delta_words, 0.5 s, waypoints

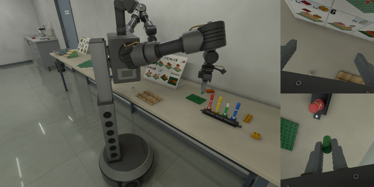R 390 422 811, -1 100 1, -29 0 -96, 16. L 100 408 1371, -1 100 0, 74 0 -67, 110. Base. Camera 606, -1 48 88, 100 2 0

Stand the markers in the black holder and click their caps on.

R right 105 up 39 near 63 tipaway 0 close 16 L away 1 tipaway 0 B500500500
